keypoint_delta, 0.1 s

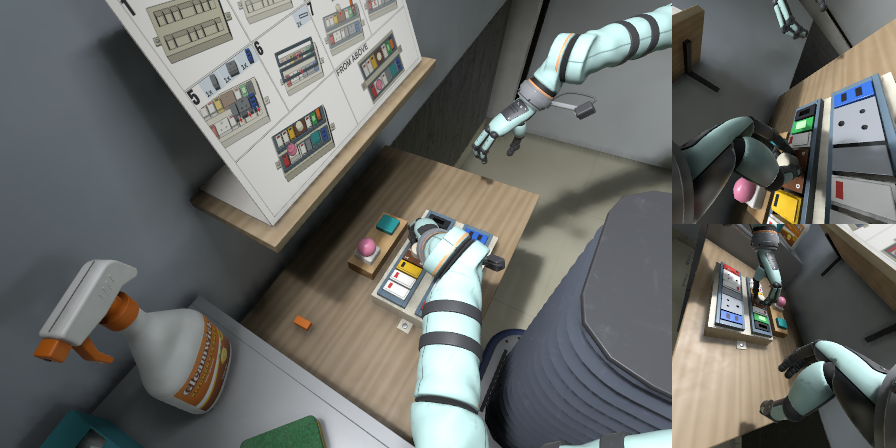R 259 549 567, 0 100 0, -98 0 -19, 43, tips 13 11 104, 18 68 105, 4 67 105. L 86 608 388, -9 99 14, 17 16 -97, 14, tips 13 -26 103, 18 -50 104, 0 -56 106. Base. Camera 671, -11 79 61, 99 14 0

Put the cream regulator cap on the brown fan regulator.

R500500500505500501496500499t500500500i500499500m500500500 L500500500497499514502503486t503468484i499518491m503515494 B500500500
